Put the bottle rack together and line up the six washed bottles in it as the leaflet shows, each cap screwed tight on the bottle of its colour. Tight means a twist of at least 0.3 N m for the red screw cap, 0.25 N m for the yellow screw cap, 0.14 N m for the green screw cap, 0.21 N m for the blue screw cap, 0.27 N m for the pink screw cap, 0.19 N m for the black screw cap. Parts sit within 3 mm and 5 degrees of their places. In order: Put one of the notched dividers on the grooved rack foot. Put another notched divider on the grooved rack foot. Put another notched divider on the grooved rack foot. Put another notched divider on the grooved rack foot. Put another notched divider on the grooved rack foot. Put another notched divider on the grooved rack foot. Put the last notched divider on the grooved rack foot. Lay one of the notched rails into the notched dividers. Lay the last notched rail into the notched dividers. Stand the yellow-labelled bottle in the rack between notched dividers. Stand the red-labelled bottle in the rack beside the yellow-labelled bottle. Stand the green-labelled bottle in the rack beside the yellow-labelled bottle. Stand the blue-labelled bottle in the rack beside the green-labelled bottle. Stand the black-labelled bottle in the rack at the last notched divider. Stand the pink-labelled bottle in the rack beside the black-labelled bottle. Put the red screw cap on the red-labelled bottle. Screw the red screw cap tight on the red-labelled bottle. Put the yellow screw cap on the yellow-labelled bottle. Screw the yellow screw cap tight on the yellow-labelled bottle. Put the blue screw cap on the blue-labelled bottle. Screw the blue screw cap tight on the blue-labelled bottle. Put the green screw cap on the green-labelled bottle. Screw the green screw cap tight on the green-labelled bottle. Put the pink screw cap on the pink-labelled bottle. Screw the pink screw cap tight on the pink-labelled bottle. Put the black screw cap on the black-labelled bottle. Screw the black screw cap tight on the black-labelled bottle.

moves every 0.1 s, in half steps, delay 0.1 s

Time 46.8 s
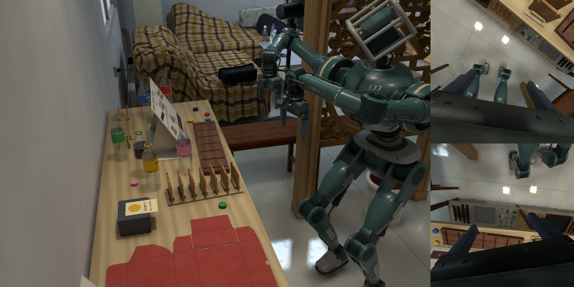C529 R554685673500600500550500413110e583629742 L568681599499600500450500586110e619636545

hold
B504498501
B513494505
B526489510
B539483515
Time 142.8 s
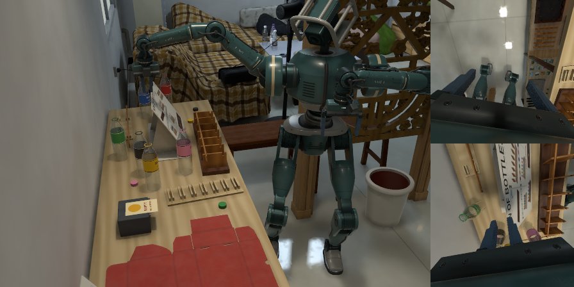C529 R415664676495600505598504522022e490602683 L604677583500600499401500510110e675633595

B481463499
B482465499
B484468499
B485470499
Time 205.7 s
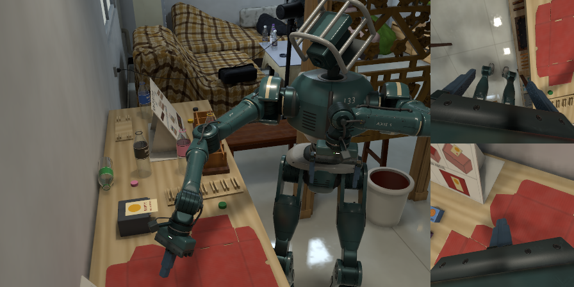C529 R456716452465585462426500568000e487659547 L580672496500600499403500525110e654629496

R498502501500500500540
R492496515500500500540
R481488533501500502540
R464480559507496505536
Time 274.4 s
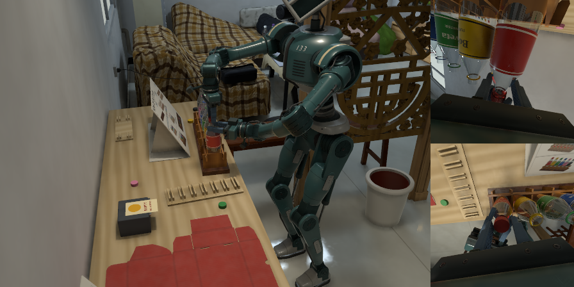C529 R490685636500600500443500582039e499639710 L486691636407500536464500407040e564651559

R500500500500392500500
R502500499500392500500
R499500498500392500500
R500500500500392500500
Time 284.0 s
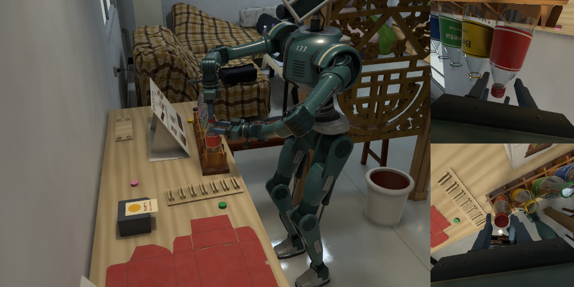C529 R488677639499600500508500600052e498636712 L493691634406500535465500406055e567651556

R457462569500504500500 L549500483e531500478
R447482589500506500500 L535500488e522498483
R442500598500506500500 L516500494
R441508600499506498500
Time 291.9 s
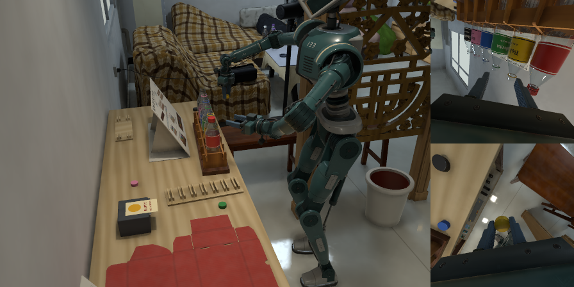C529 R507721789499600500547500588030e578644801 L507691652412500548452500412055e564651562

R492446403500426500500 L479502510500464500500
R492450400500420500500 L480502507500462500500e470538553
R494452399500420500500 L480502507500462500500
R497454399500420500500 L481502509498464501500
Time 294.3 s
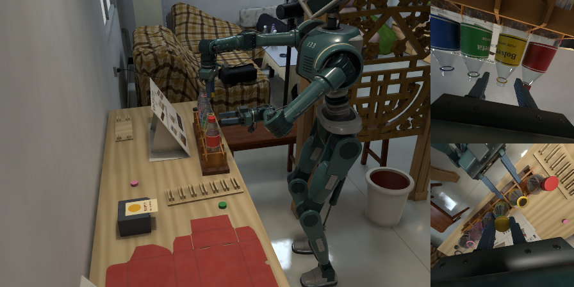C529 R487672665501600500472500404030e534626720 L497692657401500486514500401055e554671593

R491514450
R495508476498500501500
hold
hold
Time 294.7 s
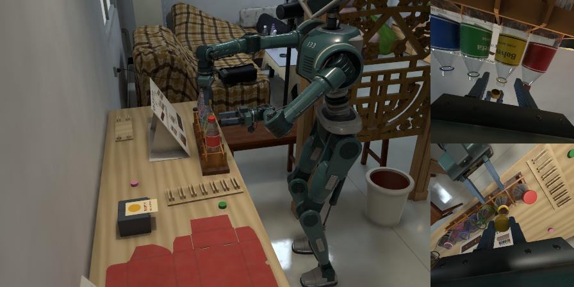C529 R485674656500600500478500402030e536625711 L497692657401500486514500401055e554671593

hold
L483496493
L468494488e491482492
L454494487
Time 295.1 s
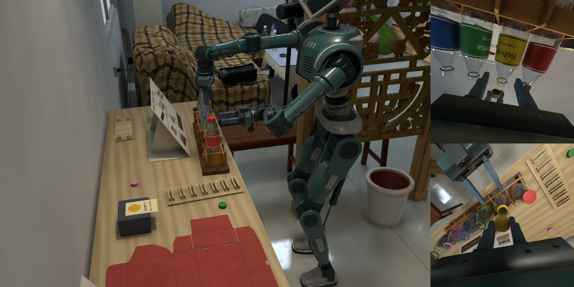C529 R485674656500600500478500403030e536625711 L494691655401500486514500401055e553669592

L450496488
L454498490
L462498493
L479500497
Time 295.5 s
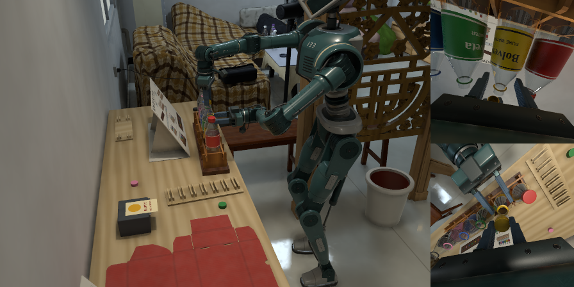C529 R485674656500600500478500403030e536625711 L485691654401500486514500401055e551667592

hold
L500500500
L500500500500500500494
hold
hold
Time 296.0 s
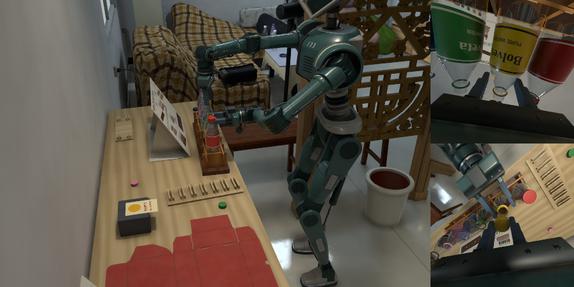C529 R485674656500600500478500403030e536625711 L484691653401500486514500401049e551666592

L500500500500500500494
hold
L500500500500500500494
hold
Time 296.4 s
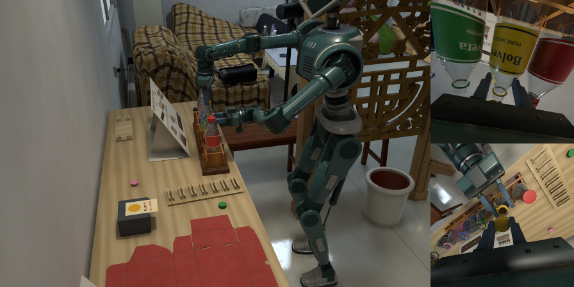C529 R485674656500600500478500403030e536625711 L484691653401500486514500401043e551666592

hold
hold
L500500500500500500494
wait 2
R506518498501500502500
R512536492
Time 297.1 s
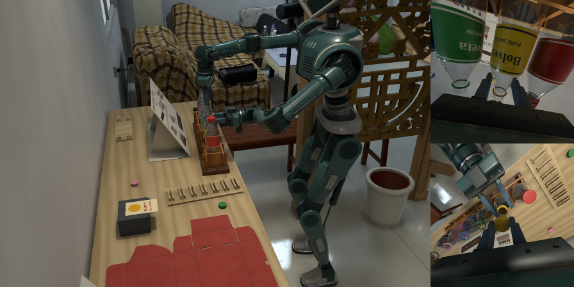C529 R485674656500600500478500403030e536626711 L484691653401500486514500401041e551666592

R510542494
R506536498
R502532499
R500524500500508500500
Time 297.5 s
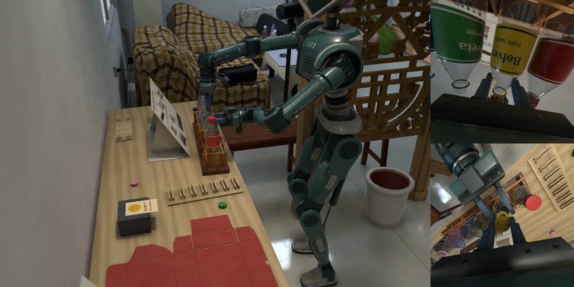C529 R487682655500600500478500403030e536630712 L484691653401500486514500401041e551666592

R500514500501544502500
R498508501501584502500
R498506501501606502500
R498506501501612502500
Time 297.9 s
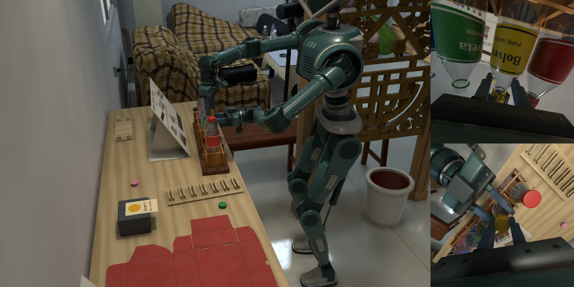C529 R487684654500600500441500419030e536631712 L484691653401500486514500401041e551666592

R498506501501612502500
R498506501501612502500
R498506501501610502500
R498506501501610502500
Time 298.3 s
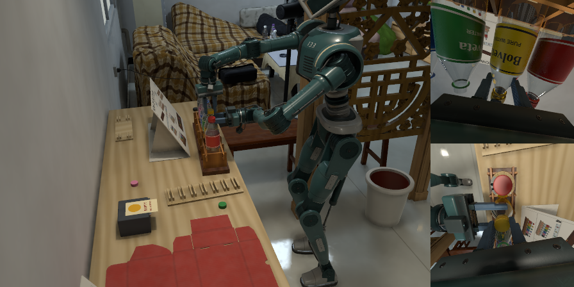C529 R487684654500600500401500486030e536631712 L484691653401500486514500401041e551666592

R498506501501612502500
R497506503501612502500e500512497
R497506503501612502500
R498506501501612502500 L500500500
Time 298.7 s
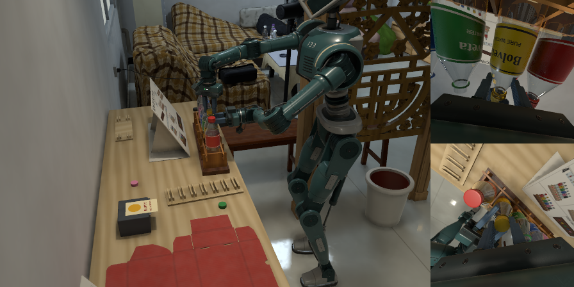C529 R487684654500600500427500568030e536633712 L484691653401500486514500401041e551666592

R498506501501612502500
R498506501503612500500
R497506503503612500500
R497504503503610500500
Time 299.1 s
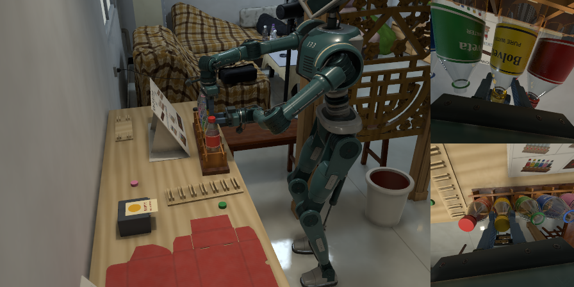C529 R487684654500600500499500600030e536633711 L484691653401500486514500401041e551666592

R498504504501610502500
R500504503501612502500
R498504501503612500500
R498504501503612500500
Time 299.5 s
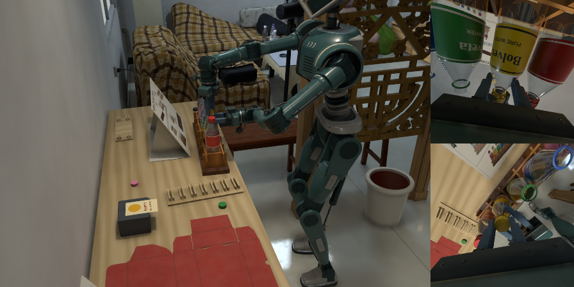C529 R487684654499600500563501578030e536634712 L484691653401500486514500401041e551666592

R498504501503612500500
R500504503503612500500
R500504503503612500500e503512495
R500504503500604500500
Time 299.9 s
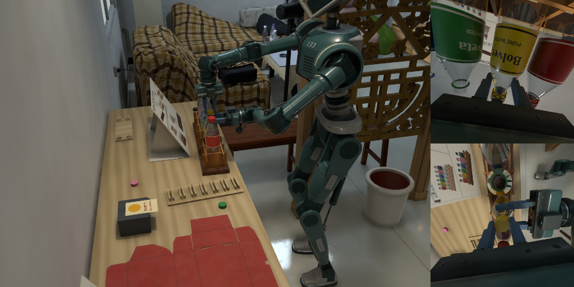C529 R487684654499600500600501498030e536635711 L484691653401500486514500401041e551666592

R500504503500566500500
R498504504502526499500
R498504501502506499500 L500500500500500500504
hold
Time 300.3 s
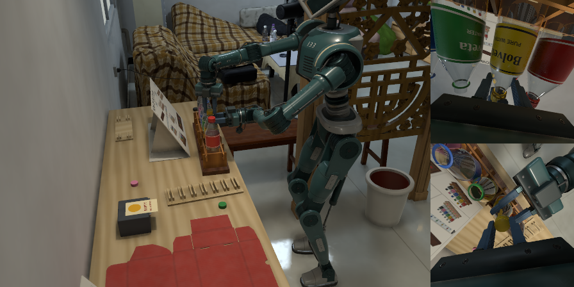C529 R487684654499600500595501470030e536636711 L484691653401500486514500401041e551666592

hold
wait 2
R500504503500500500510
R500504503500500500509
hold
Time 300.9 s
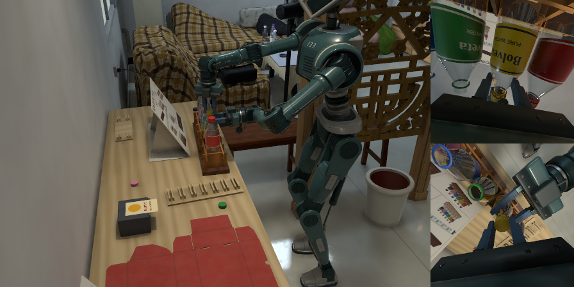C529 R487685655499600500595501469039e536637711 L484691654401500486514500401041e551666592

hold
R500498500502476499500
R500498500500434500500
R500500500500404500500
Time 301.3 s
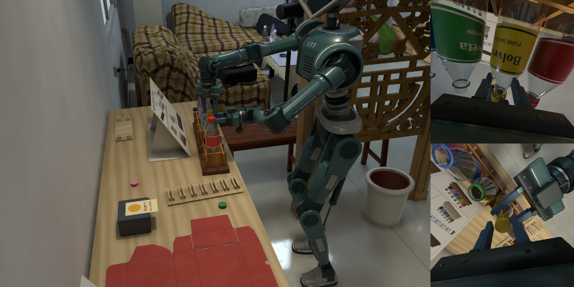C529 R487685655500600500600500490039e536636711 L484691654401500486514500401041e551666592

R500500500500394500500
R499500498500392500500
R499500498500392500500
R500500500500392500500
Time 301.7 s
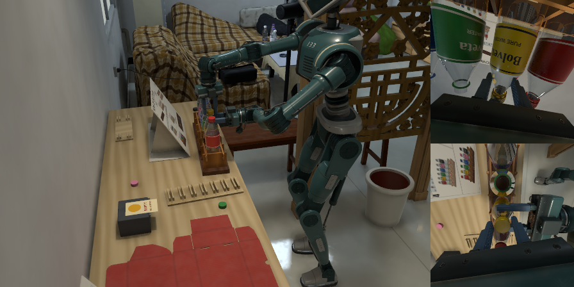C529 R487685655499600501578500563039e536635711 L484691654401500486514500401041e551666592

R500500500499390498500
R500500500499390498500
R500498500500392500500
R500498500500392500500
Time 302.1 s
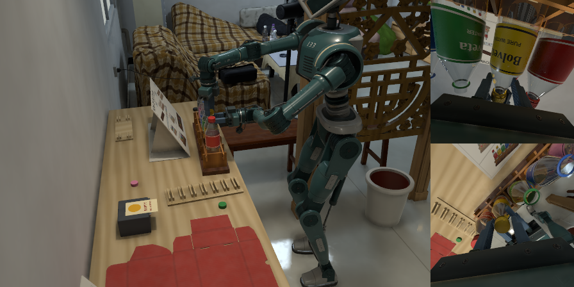C529 R487685655500600501519499598039e536634711 L484691654401500486514500401041e551666592

R500500500500392500500
R500500500499390498500
R500500500499390498500
R500500500499392498500
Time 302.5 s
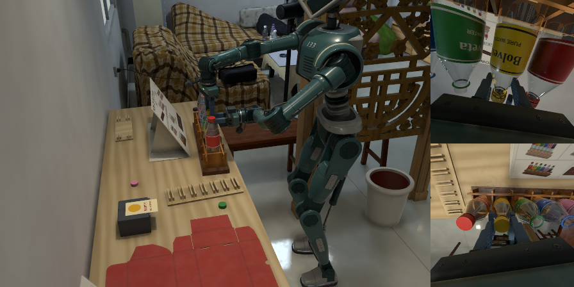C529 R487685655500600501436499576039e536632711 L484691654401500486514500401041e551666592

R500500500500392500500
R500500500500392500500
R500500500500392500500
R500500500499392498500
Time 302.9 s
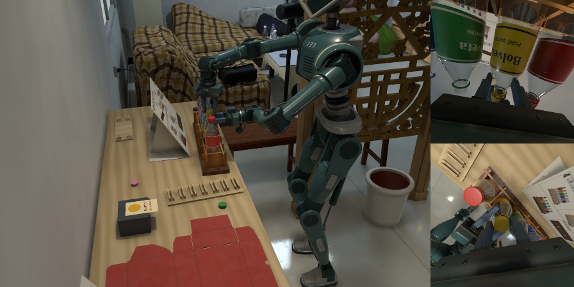C529 R487685655499600501400499508039e536632712 L484691654401500486514500401041e551666592

R500500500499390498500
R500500500499392498500
R499500498500392500500
R499500498500392500500
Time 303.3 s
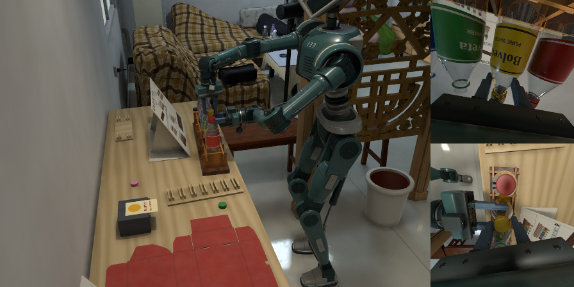C529 R487685655499600501424500435039e536631712 L484691654401500486514500401041e551666592

R500500500500390500500
R501500502499414498500
R500500500500458500500
R500500500500488500500
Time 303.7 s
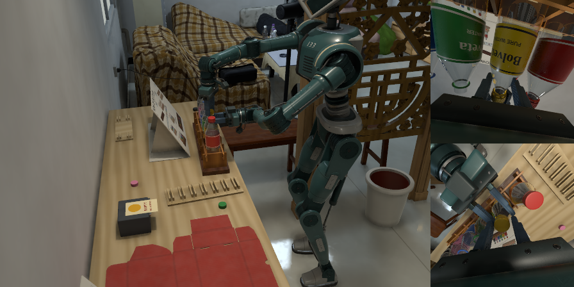C529 R487685655500600500471500404039e535631712 L484691654401500486514500401041e551666592

R500500500
R500500500500502500492
R500500500500502500500
R500500500500500500492
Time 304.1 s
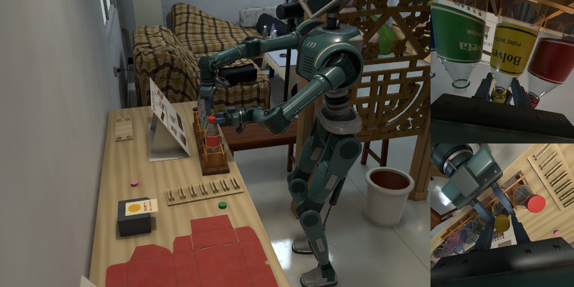C529 R487685655499600501473500404032e535631712 L484691654401500486514500401041e551666592

R500500500500500500492
hold
R500500500500500500492
R500500500500524500500
R500500500500566500500e500510497
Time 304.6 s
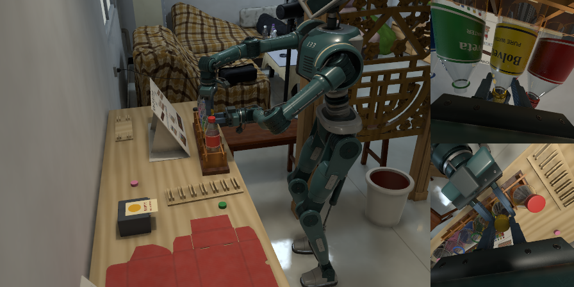C529 R487685655499600501467500406030e535631712 L484691654401500486514500401041e551666592

R500500500500596500500
R500500500500606500500
R500500500500608500500
R500500500500608500500
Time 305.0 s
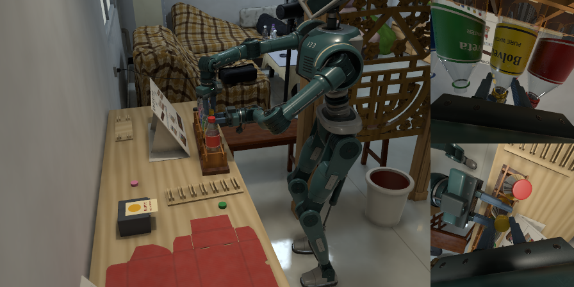C529 R487685655500600501417500444030e536632712 L484691654401500486514500401041e551666592

R500500500501608502500
R499500498501608502500
R499500498501610502500
R500500500501610502500
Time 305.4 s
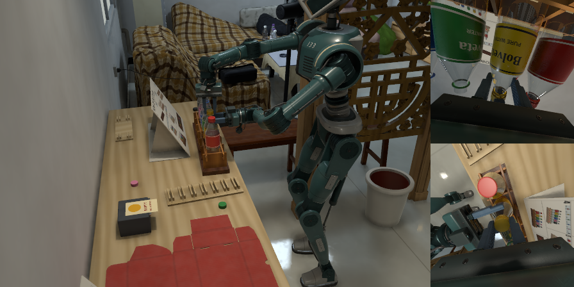C529 R487685655500600501402500519030e536632711 L483691653401500486514500401041e551666592

R498500501500608503500
R498500501500608503500
R498500501501608502500
R498500501501608502500 L502500499
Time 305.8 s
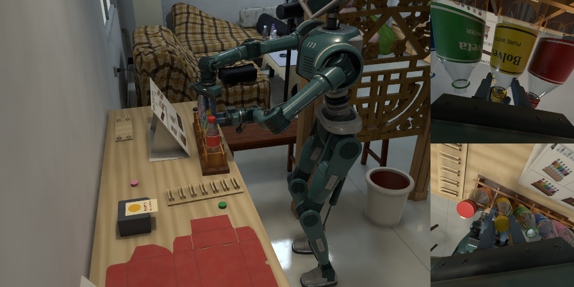C529 R487685655500600501444499583030e536633712 L483690654401499486514500401040e551666592

R498500501501608502500
R498500501501610502500
R498500501501610502500e500510494
R498498501501610502500
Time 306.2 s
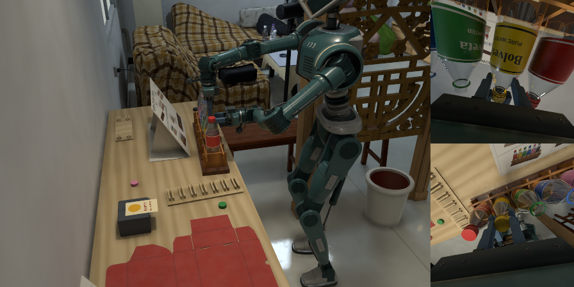C529 R487685655500600500519500598030e536634712 L484690654401499487513500401039e551666591

R498498501501586502500 L500506497500498497504
R498498501500546500500
R498498501502516499500
hold
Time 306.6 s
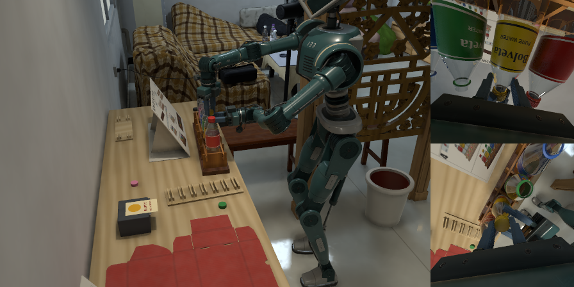C529 R487685655499600500562500578030e536635712 L484690654401500488512500401038e551666591

hold
hold
hold
R501498502502502499512 L500508497499496498516
hold
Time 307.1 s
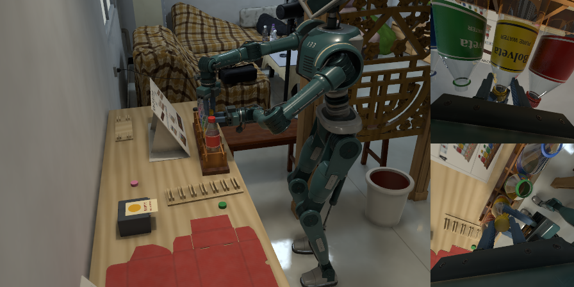C529 R487685655500600500563500578030e536635711 L484690654401500487513500401046e551666591

hold
hold
hold
hold
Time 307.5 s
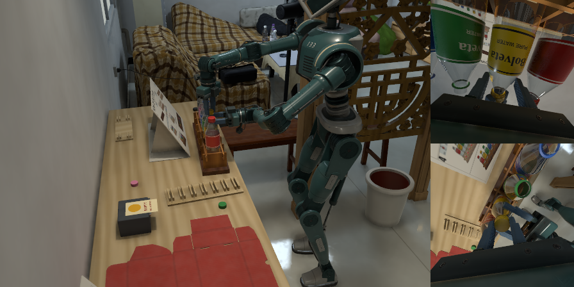C529 R487684655500600501563499578041e536635711 L484691653401500486514500401054e551666592

hold
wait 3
R501500502
R503500503498500501495
hold
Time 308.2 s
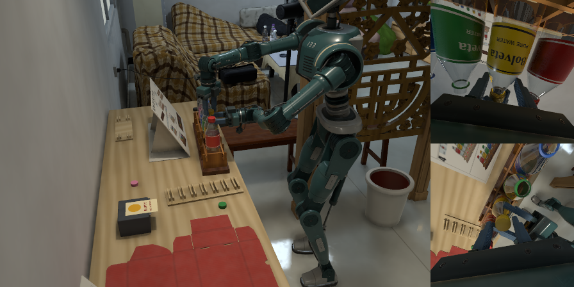C529 R488685655499600500563500578037e536635712 L484691653401500486514500401054e551666592

R500500503500500500495
R498500501
R500500500500500500495
hold
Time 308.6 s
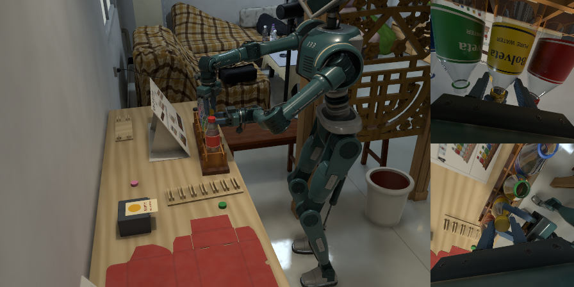C529 R487685655499600500563500578030e536635712 L484691653401500486514500401054e551666592

R500500500
R499498498500500500495
R497498497
R496498498
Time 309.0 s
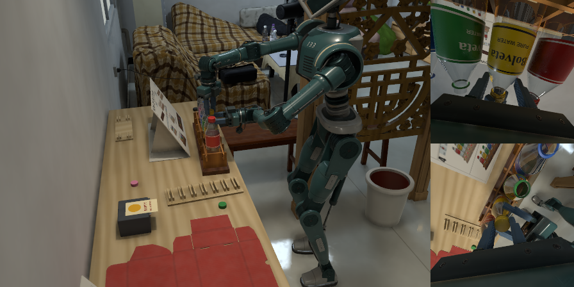C529 R487684655499600500563500578030e536635712 L484691653401500486514500401054e551666592

R496500498
R499502498
R502504499500500500512
R500504500
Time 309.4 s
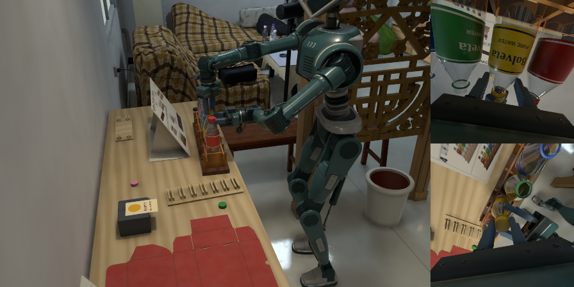C529 R487685655499600500563500578037e536635711 L484691653401500486514500401054e551666592

hold
hold
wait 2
R502480499 L517500501
R500460503500500500510 L537500505
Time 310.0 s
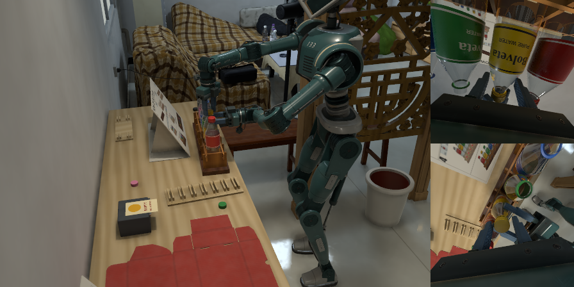C529 R487684655499600500563500578042e536634711 L485691654401500486514500401054e551666592

R497444527500498500500 L563500511
R492442555500494500500 L575498519500500500503
R487452583500488500500 L561500542e499520533
R488466601500482500500 L537502566e490520559
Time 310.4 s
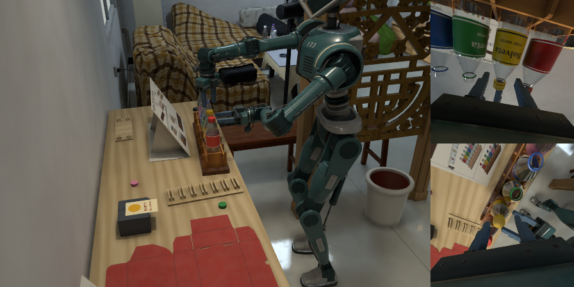C529 R486673662499600500561500580052e534630721 L497691656401501486514500401057e553670594

R492482613500478500500 L515502587e489522584
R499494615499478498500 L508502600e492520594
R512510611500478497500 L502500602e496516599
R523522608500478500500e519508613 L496500596e499510594
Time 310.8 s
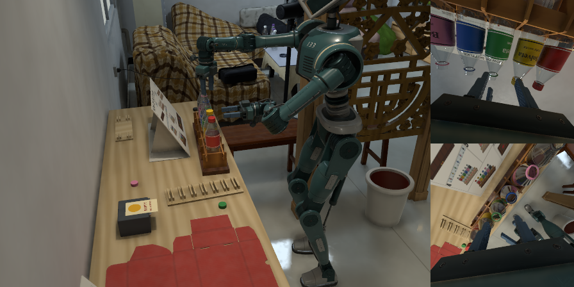C529 R486671688499600500546500589052e534632744 L500691678401500486514500401057e551674613

R536534602500478500500e528508614 L478502581e500502579
R542540599502478499500 L457502564e499494565
R542546596502478499500 L453502541e497490542
R536548596500480500500 L462502523
